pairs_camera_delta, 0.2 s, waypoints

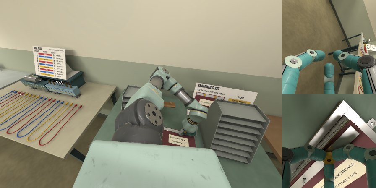R 303 271 657, 0 74 67, -8 67 -74, 13, tips 0 -14 132, 13 7 132, -13 8 131. L -460 647 125, -94 21 27, -34 -72 -61, 17, tips 0 17 147, 14 -9 147, -15 -8 147. Base. Head -86 42. Camera 727, 0 -74 -67

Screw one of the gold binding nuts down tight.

R: position x=+0 y=-1 z=-1 rotation rx=+0.0 ry=+13.8 rz=+12.4 grip=-13 thumb thumb_x=+0 thumb_y=+11 thumb_z=-7 index index_x=-16 index_y=-9 index_z=-13 middle middle_x=+14 middle_y=-10 middle_z=-12 | L: position x=+0 y=+0 z=+0 rotation rx=+0.1 ry=+0.0 rz=-0.1 grip=-1 thumb thumb_x=+0 thumb_y=+0 thumb_z=-1 index index_x=+0 index_y=+0 index_z=+0 middle middle_x=+0 middle_y=+0 middle_z=+0 | base forward=+0 left=+0 turn_left=+0.0
